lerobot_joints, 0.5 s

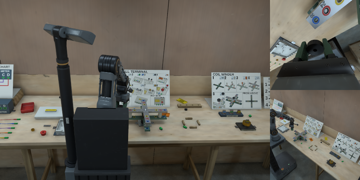R joints 15 5 128 1 54 -168, 360 -77 160, -12 4 -99, -46 -89 2, 44. Torso joints 499. Base. Camera -999 -83 978, 89 -5 -45, -4 -100 4
{"j1.pos": 14.8, "j2.pos": 5.2, "j3.pos": 128.2, "j4.pos": 0.9, "j5.pos": 54.0, "j6.pos": -167.8, "grip.pos": 47, "t1.pos": 498.6, "forward.pos": 0.0, "left.pos": 0.0, "turn_left.pos": 0.0}

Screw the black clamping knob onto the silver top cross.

{"j1.pos": 34.1, "j2.pos": 9.3, "j3.pos": 121.4, "j4.pos": 0.3, "j5.pos": 50.7, "j6.pos": -169.2, "grip.pos": 36, "t1.pos": 498.7, "forward.pos": 0.0, "left.pos": 0.0, "turn_left.pos": 0.0}
